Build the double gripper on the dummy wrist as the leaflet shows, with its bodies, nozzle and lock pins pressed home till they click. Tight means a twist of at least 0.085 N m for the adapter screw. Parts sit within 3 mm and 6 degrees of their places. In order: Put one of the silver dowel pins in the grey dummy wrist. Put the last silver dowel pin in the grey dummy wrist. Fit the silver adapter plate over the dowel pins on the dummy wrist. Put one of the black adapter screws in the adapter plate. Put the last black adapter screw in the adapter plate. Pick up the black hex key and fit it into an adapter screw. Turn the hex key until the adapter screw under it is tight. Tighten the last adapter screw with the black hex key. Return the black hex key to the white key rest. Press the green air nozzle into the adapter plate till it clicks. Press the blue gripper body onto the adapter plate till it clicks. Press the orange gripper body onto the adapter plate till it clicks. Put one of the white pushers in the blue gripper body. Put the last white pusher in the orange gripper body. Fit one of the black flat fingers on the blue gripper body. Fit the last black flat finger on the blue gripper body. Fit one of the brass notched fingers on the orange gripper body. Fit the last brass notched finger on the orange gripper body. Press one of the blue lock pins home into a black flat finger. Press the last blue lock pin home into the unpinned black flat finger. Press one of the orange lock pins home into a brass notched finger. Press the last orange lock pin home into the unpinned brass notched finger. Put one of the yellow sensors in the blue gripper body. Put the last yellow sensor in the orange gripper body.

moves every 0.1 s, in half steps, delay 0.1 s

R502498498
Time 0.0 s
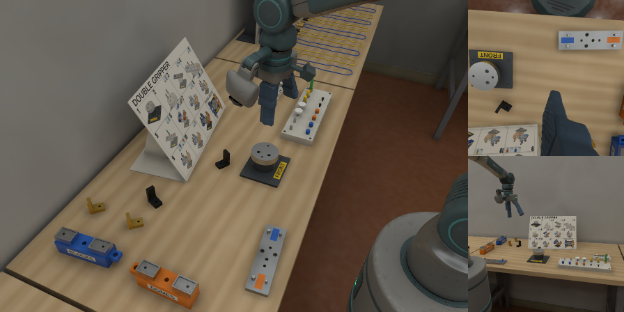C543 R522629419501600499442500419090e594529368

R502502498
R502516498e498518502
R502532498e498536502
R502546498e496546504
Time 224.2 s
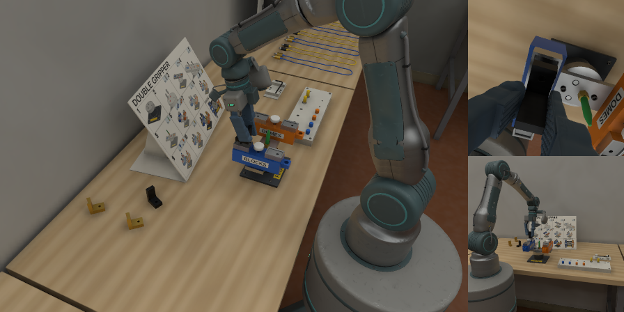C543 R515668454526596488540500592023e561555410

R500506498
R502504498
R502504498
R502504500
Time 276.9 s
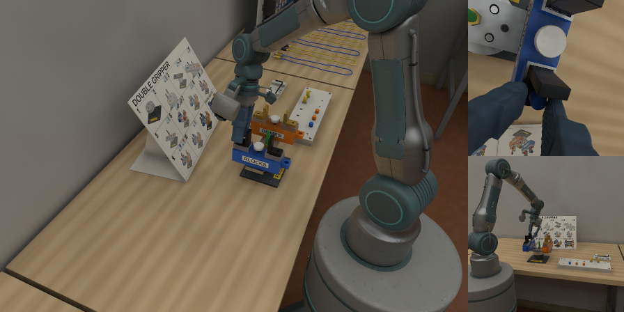C543 R506671451490596475462473411021e567554412

hold
hold
R502482498
R502464498
R504440500
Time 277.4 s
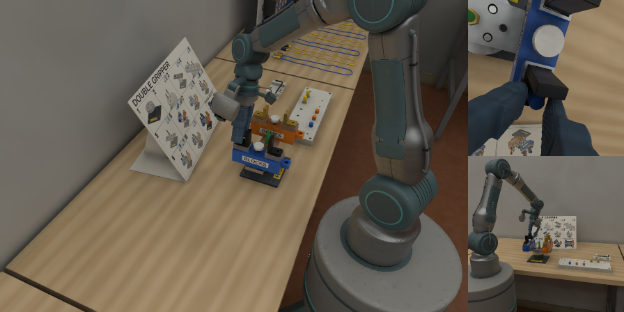C543 R506670451490596475462473411021e567554411

R511424507500502500500
R528414523500506500500
R546418539500510500500
R565438555500514498500
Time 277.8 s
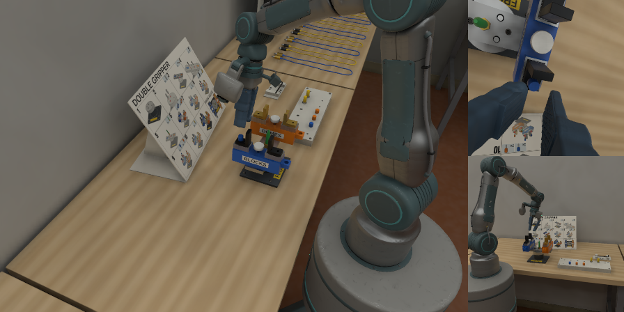C543 R509653454489596476460473412021e575551405

R578464566500518498500
R585490575500520498500
R587510575500520498500
R585524573500518498500
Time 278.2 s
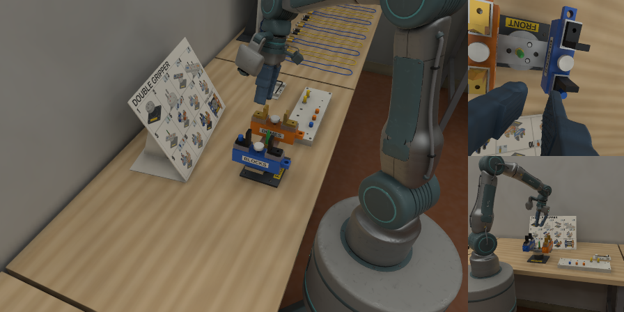C543 R523647467486596477450473417021e579550407

R583534571502518498500
R582542568502518498500
R580550566502518498500
R576556566502518498500
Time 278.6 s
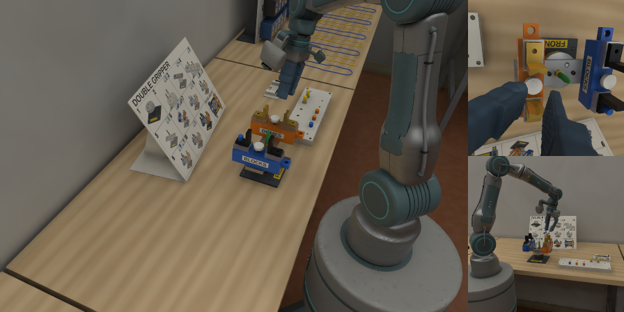C543 R540653482484596479440473425021e581552415

R574562564502516498500
R570566559502516498500
R569572557502516500500
R563578553502514500500
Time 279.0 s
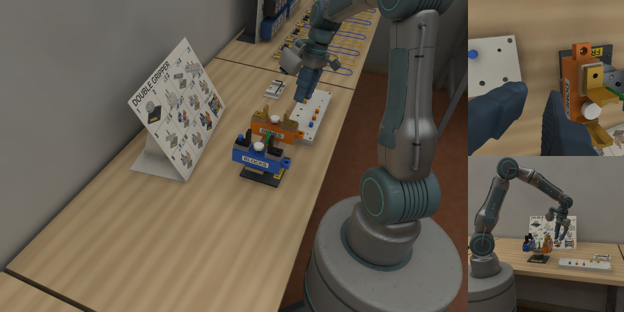C543 R557668498481596481430473434021e585558431

R559586550502512498500
R548592541502512498500
R537592530502510500500
R522580516
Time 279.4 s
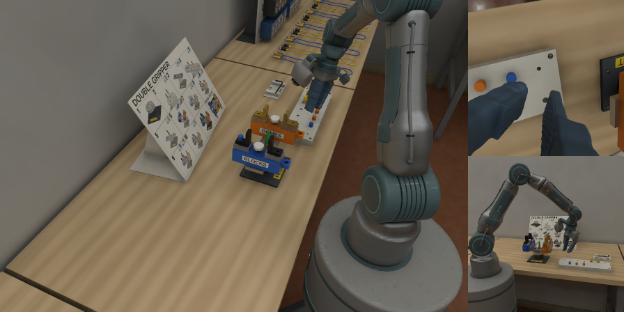C543 R568686508479596483424473440021e589567445

R512560505502502498500
R502532498
R500510498
hold
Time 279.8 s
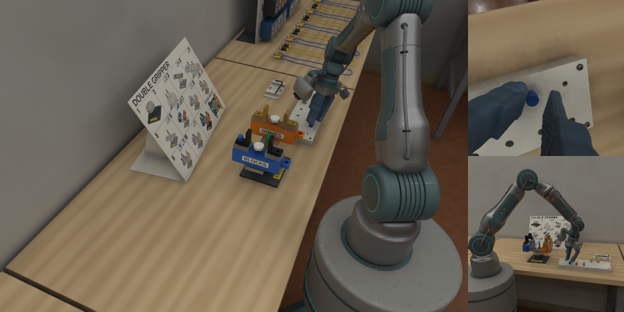C543 R570696510479596484423473441021e589570449

hold
R500506498500500500500
R500514496
R500520498
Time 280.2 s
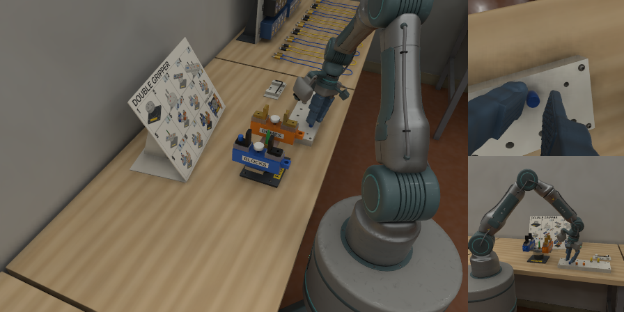C543 R570697510479597484423474441021e589571450

R500518498
R500514498
R500510496
R502504496
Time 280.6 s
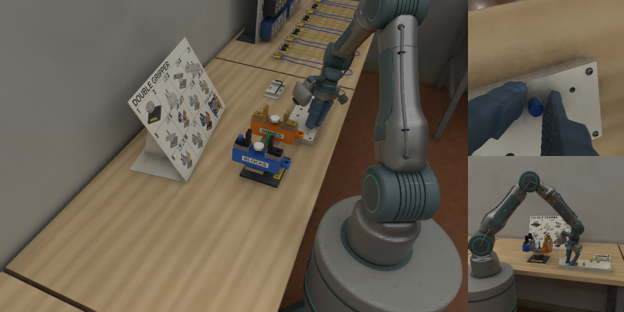C543 R570701510479596484423474441021e589573452

hold
hold
R500500496500500500488
hold
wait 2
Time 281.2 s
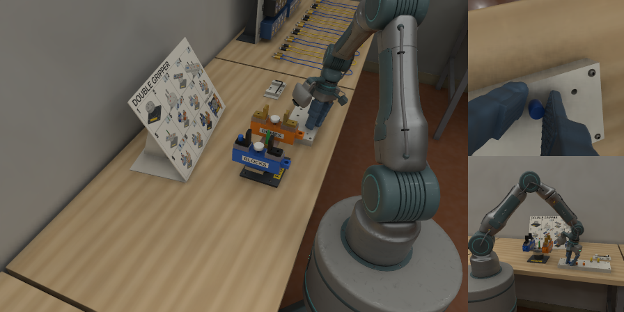C543 R570702510479597484423474441020e589573452

R500498498
hold
R500498498500500500494
hold
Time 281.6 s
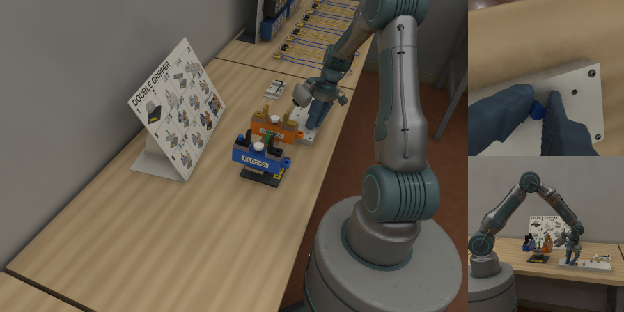C543 R570702510479596484423474441014e589573452

hold
R500488498
R500476496
R500464496
R500456496
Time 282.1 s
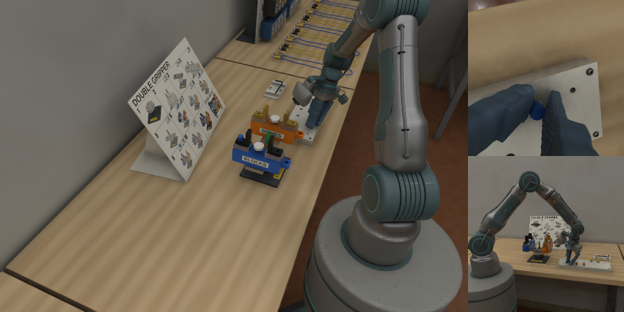C543 R570700510479596484423474441014e589572451

R497436492
R492418483500496500500
R483406466500492500500
R477406451500490500500
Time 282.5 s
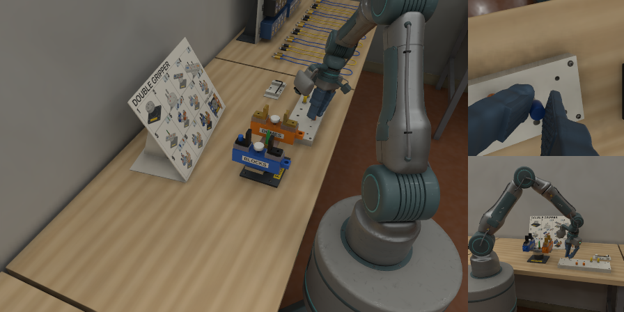C543 R569688508479597484424474441014e589566444

R470412439498488500500
R465420430498486500500
R459430424498484500500
R458436417498482500500
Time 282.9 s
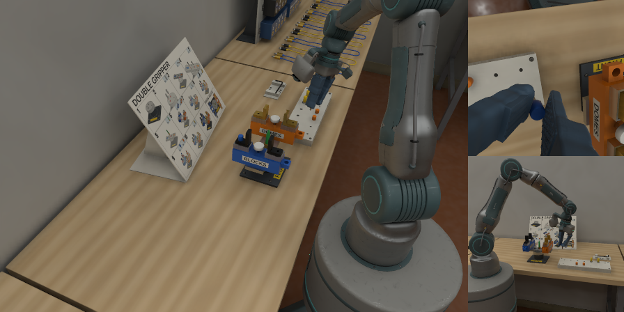C543 R564670497481597483429475434014e587557428

R456442413498482500500
R455448411498482502500
R451456407498480502500
R451462405498480502500
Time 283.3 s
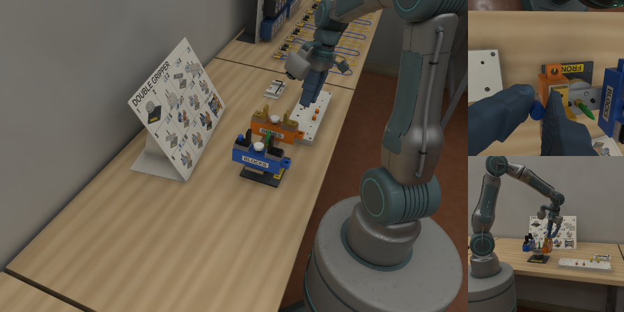C543 R553657477484597480439475425014e586550407

R449470403498480502500
R449478403498480502500
R448490400496478502500
R449502403496478502500
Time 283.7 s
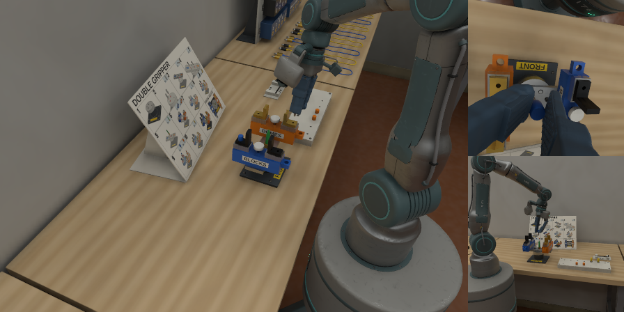C543 R544652460487597478449475418014e588548396

R454526413498482502500
R463544430498486502500
R478552458498492504500
R492548481
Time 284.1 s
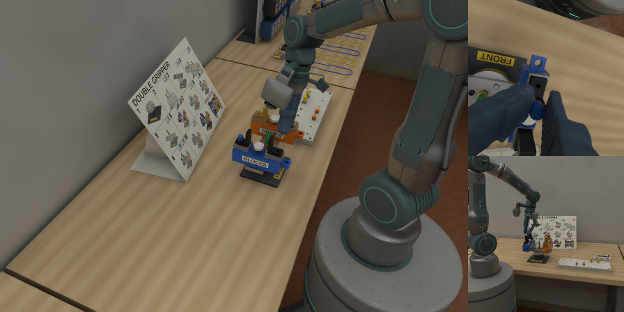C543 R535656442490597476461474412014e589547390

R499530494
R500510498500500500500
hold
R502498498
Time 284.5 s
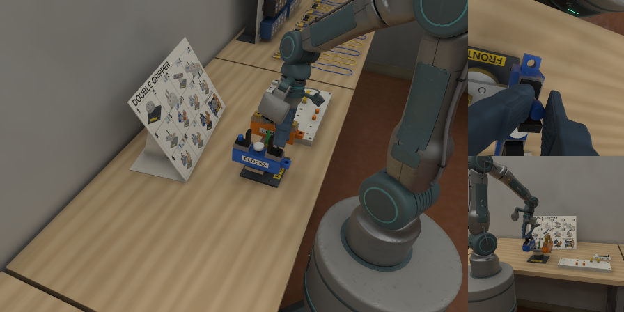C543 R534663440489596475462473412014e587548393

R502500498
R502506498
R500512498502498500500
R500512498
R502508498
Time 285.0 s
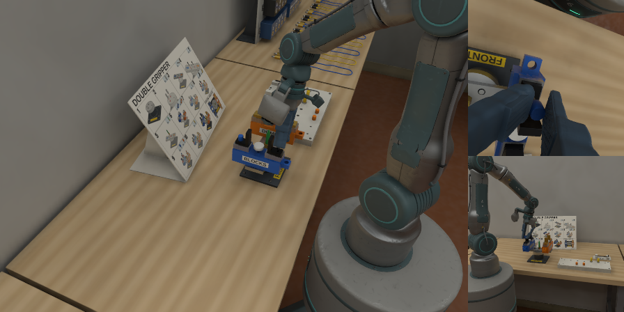C543 R534665440490596475463473411014e586548393

R502506498
R502506498
R500504498
hold
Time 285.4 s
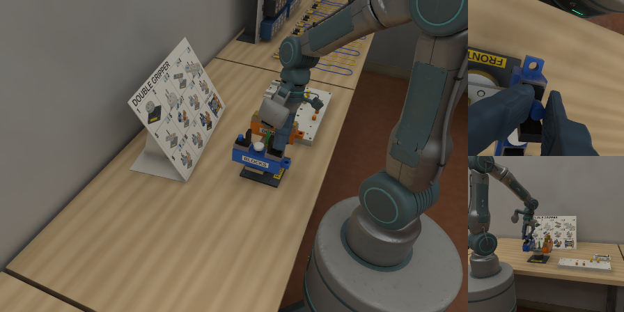C543 R534667440490596475463473411014e586548394

hold
hold
R502504498
R502508498
R500512498
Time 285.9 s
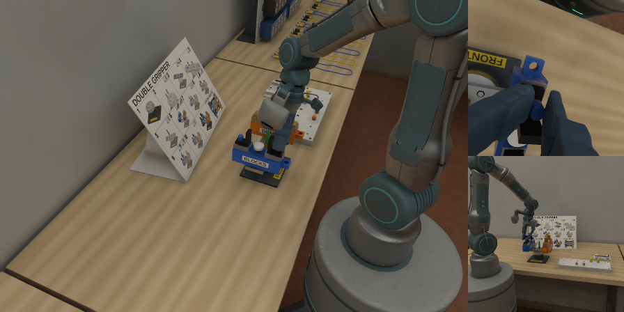C543 R534668440490596475463473411014e585548395

R500514498
R500516498
R500514498
R500514496
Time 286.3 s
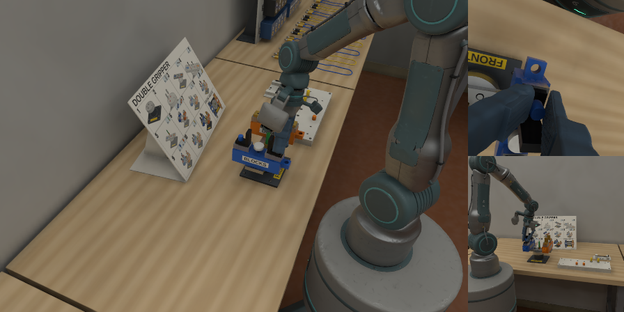C543 R534670440490596475463473411014e584548396

R500516496
R500512496
R500512496
R500514496
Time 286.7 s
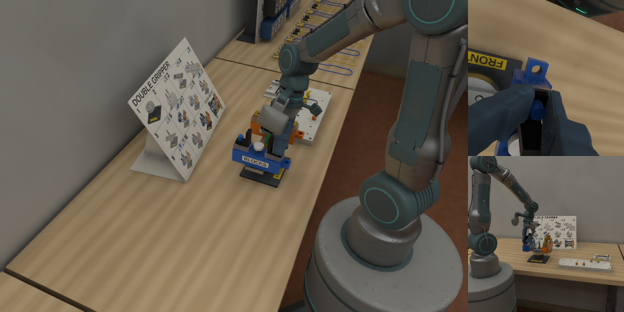C543 R534671440489596476463473411014e584548397

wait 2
R500506496
R500498496
hold
R500496496
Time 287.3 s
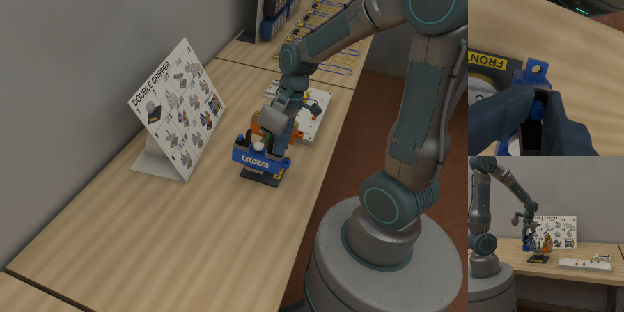C543 R534671440490596476463474411014e584548397

hold
hold
R500498496498500500510
R500498496498500500507
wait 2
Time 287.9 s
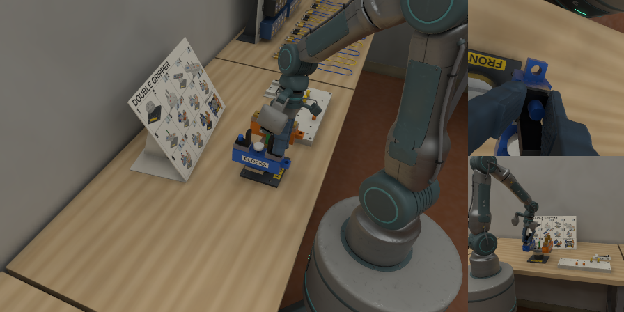C543 R534671440490596475463473411021e584548397

hold
R500496496
hold
R500498496
hold
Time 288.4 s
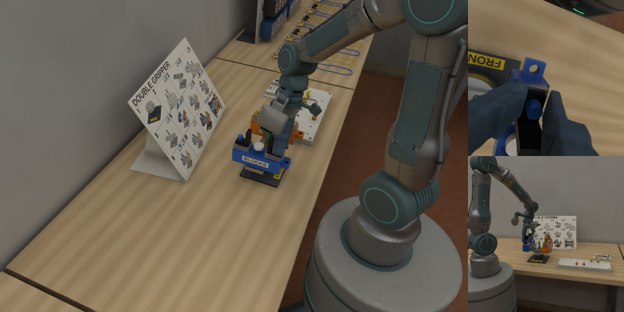C543 R534671439490596475463473411021e584548397

hold
hold
R502482498
R502468500502500500500
R504468504510500497500
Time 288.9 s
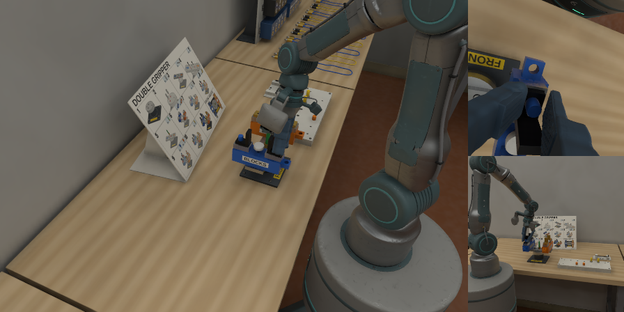C543 R534669439490596475463473411021e584548396

R507480509517500494500
R509492513521500490500
R509496513519500492500
R505498509513500495500
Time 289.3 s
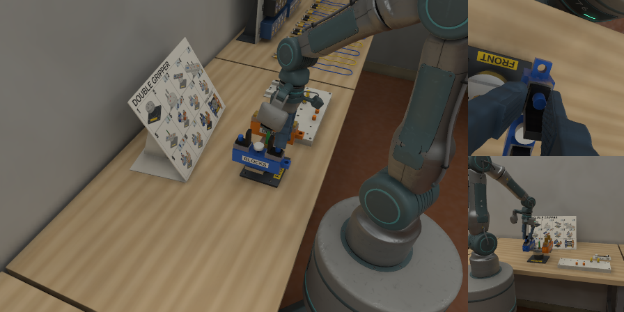C543 R535666442495599487462486409021e588548391

hold
hold
hold
R502506498
R502512496500500498500
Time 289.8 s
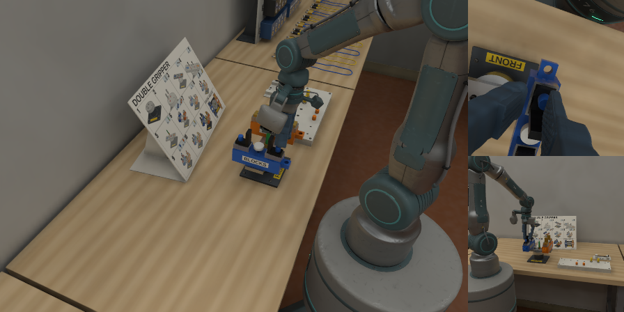C543 R535666443496599490462489408021e588547390

R502514498
R502512498
R502512498
hold
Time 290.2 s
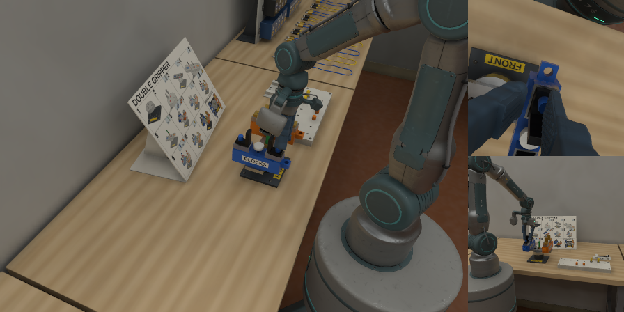C543 R535667442497599490462490408021e587547391

hold
R502498498
R502482500500500500500
R507456511500498500500
R518438524498494500500
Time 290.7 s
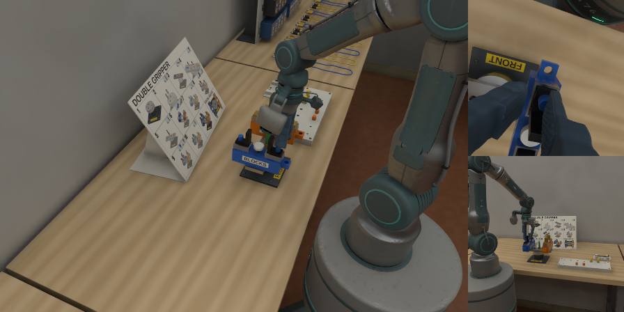C543 R535665443497599490462490408021e588548390

R531444553496490500500
R542462579496484500500
R551484595494480499500
R554500600494480499500
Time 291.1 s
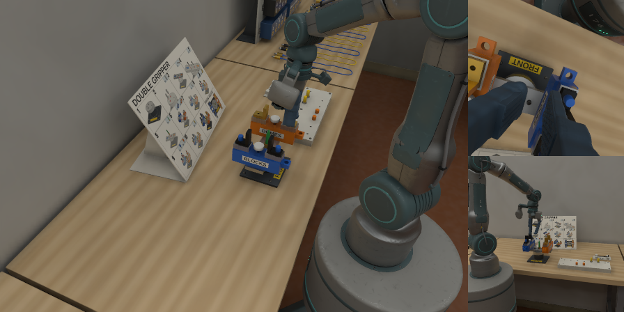C543 R542655455497599487470487405021e589547391

R556514600496480500500
R555524598496480498500
R553530596496482498500
R553536596496482500500
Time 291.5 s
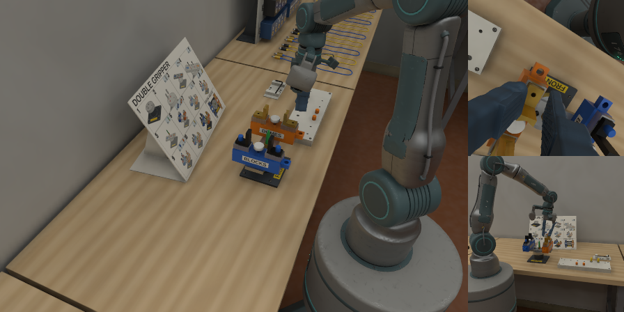C543 R553659476499598482484482403021e584550407

R553540594496480500500
R551546590496482500500
R548552587496482500500
R546556585496482500500
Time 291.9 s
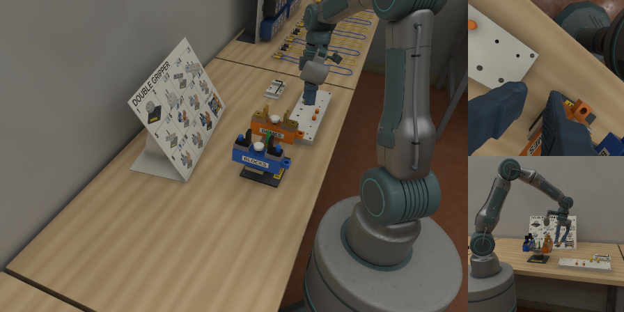C543 R563668496501597478497478403021e582557427

R544562583498484502500
R543570577498486502500
R538580566498486500500
R529584553498488500500
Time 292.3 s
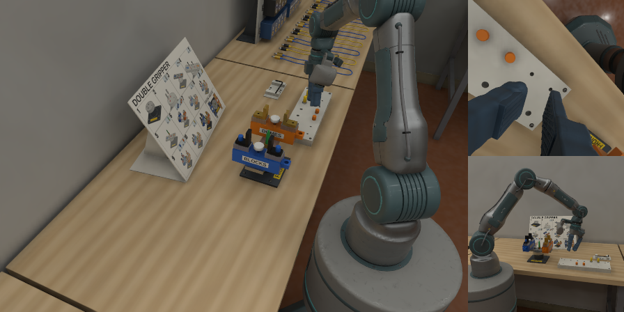C543 R572681513502597474508474404021e583569447

R517574532
R509558513502498500500
R502532500
hold
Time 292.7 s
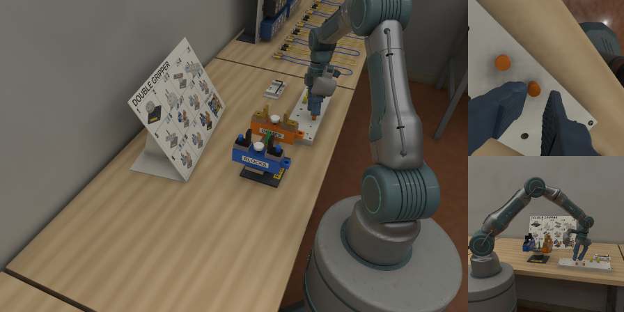C543 R575696520503596473512473405021e584579459

hold
hold
R500506498502498500500
R500514498
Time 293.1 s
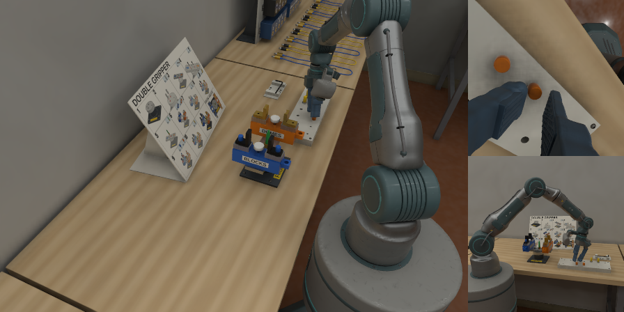C543 R575697520503596474512474404021e584580459

R500520498
R500518498
R500514498
R500510498
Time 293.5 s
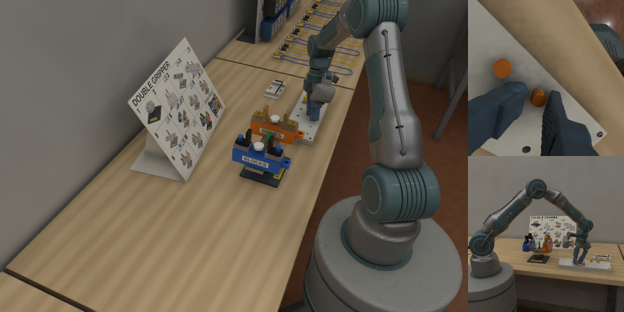C543 R575701520503597474513474404021e583582461

hold
hold
R500500496500500500487
hold
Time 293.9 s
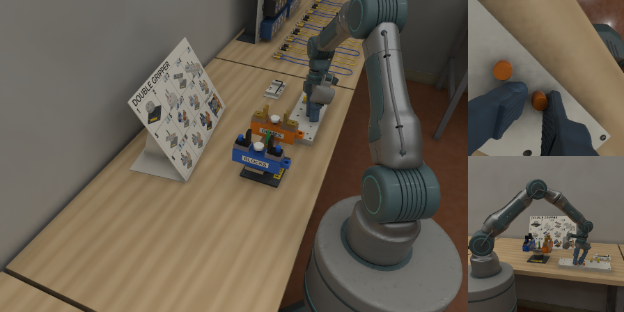C543 R575702520503597474513474404021e583582461

hold
hold
hold
hold
R500488498
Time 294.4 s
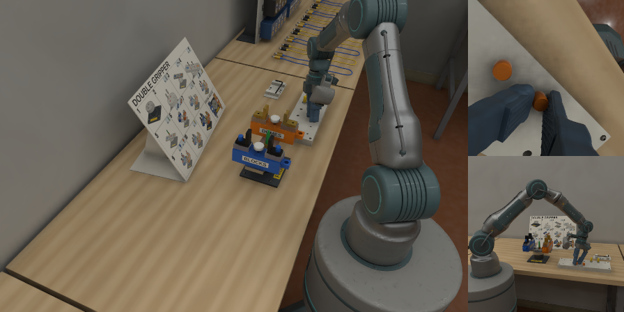C543 R575702520503597474513474404014e583582461

R500476498
R500464498
R498454496500502500500
R491434491
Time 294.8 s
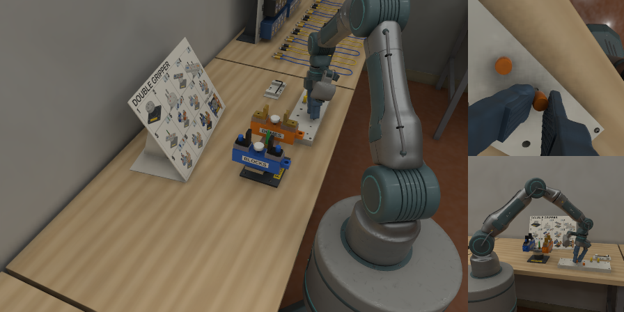C543 R575697520503597474513474404014e583580459

R481416486500506500500
R466404477500510500500
R453402467500514500500
R442406460500516500500
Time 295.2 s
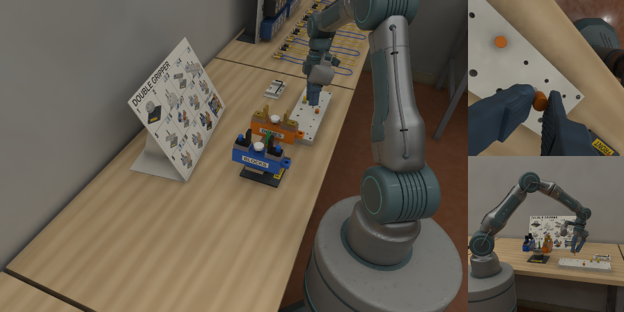C543 R568678516502597475506475403014e582571449

R436412455498516502500
R430418453498518502500
R426424452498520502500
R421430448498522500500
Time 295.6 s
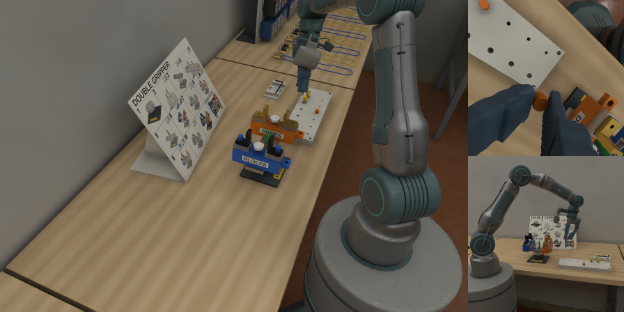C543 R556662508499597475495475403014e580565440

R419436446498522500500
R413444443500524502500
R411454443500526502500
R407476441498526502500
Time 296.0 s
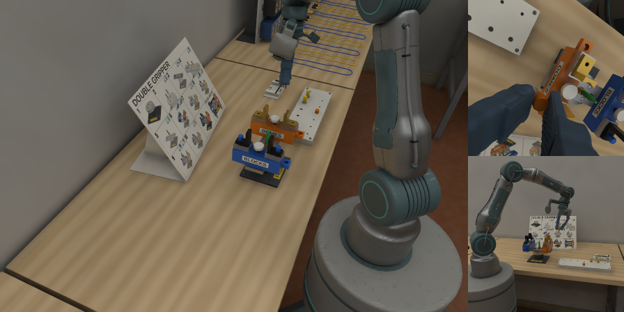C543 R539650497495597475479475406014e576559430

R411502443498524502500
R428538453498520504500
R451562467498514504500
R476570482
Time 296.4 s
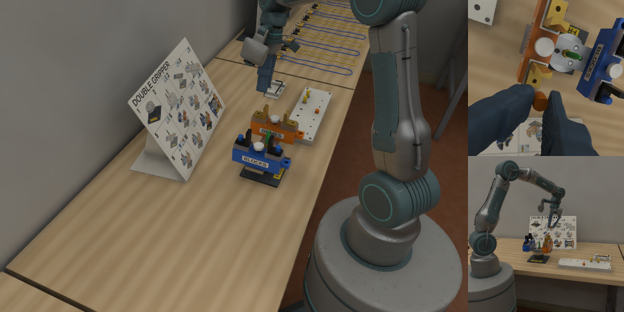C543 R522653486491596475464473410014e572557424

R491558493
R498532496
R502510498502502500500
hold
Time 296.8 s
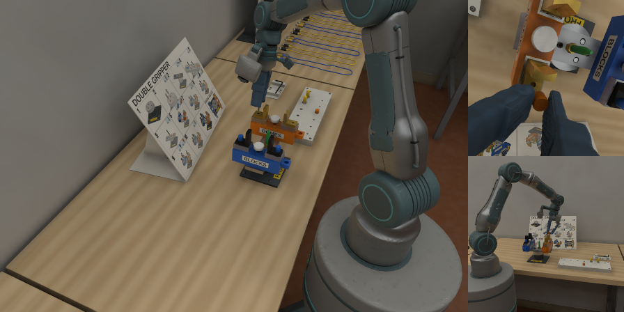C543 R520663485489596474463472411014e569559427

hold
R500506496500498498500
R498512496
R498512496
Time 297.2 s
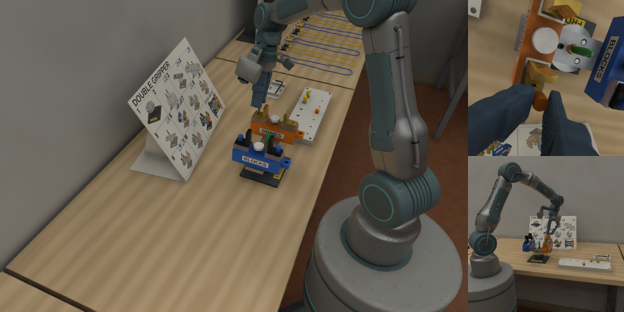C543 R520664485490596475463473411014e569559427

R500508498
R502504498
R502504498
R500502496
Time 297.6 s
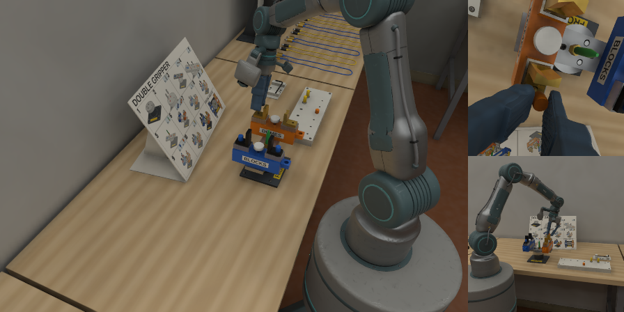C543 R520667485490596475463473411014e568560428

hold
hold
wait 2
R500502498
R500508498
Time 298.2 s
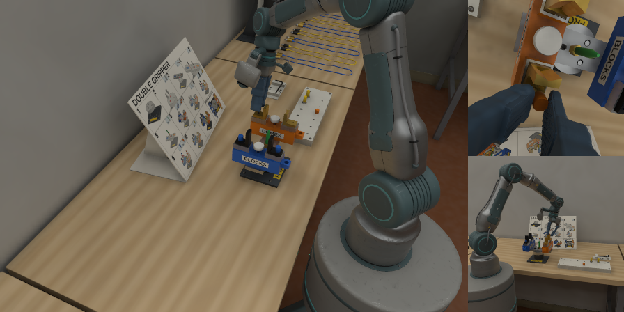C543 R520667485490596475463473411014e568560428

R500512498
R500514496
R500516496
R500514496
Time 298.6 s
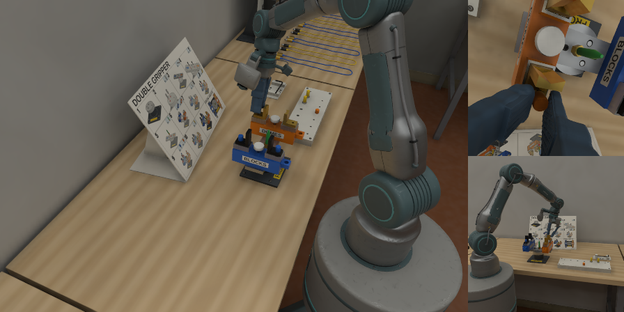C543 R520669485491596475463473411014e568561429

R500514496
R500516496
R500516496
R500512496
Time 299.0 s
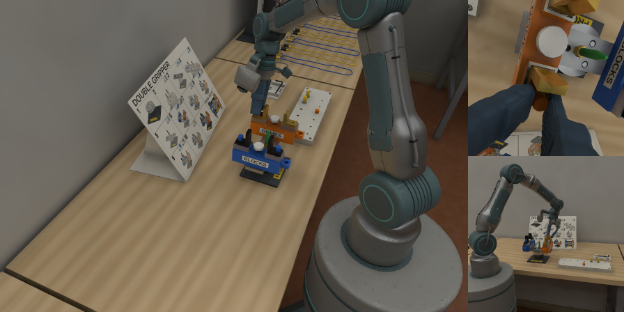C543 R520671485491596475463473411014e567561430

R500512496
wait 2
R500504496
R500498496
R500496496
hold
